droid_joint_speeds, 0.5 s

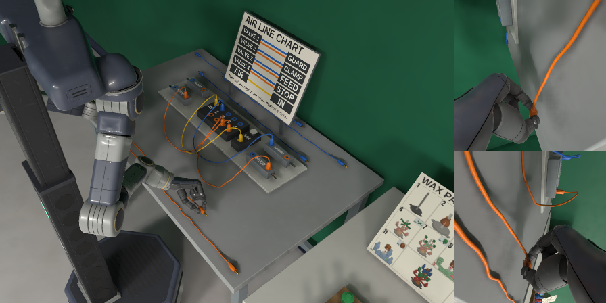R joints -42 -42 -2 106 -65 -76 49, 237 -314 886, 2 -78 -62, 100 2 0, 0, tips 15 38 123, 16 61 125, 7 45 63, -10 41 57, -21 41 51. L joints -18 -47 4 106 -71 -51 43, 231 372 885, 0 79 -62, -100 0 0, 1, tips 15 -37 122, 16 -60 124, 7 -45 62, -10 -42 56, -22 -41 51. Torso joints 731. Base. Camera -221 -1030 1980, 45 56 -70, 79 -61 1

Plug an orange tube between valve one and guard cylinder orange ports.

[-0.02, -0.07, 0.58, 0.84, 0.91, 0.14, -0.67, 1.00, -0.004, -0.030, 0.016, -0.006, 0.033, 0.020, 0.000, 0.000, 0.000, 0.000, 0.004, -0.003, -0.001, 0.002, -0.002, -0.21, -0.10, 0.33, 0.82, 1.22, -0.18, -0.82, 1.00, 0.000, 0.007, 0.005, 0.000, -0.008, 0.008, 0.000, 0.000, 0.001, 0.000, -0.002, -0.002, 0.000, -0.003, 0.000, -0.001, 0.000, 0.000, 0.000]
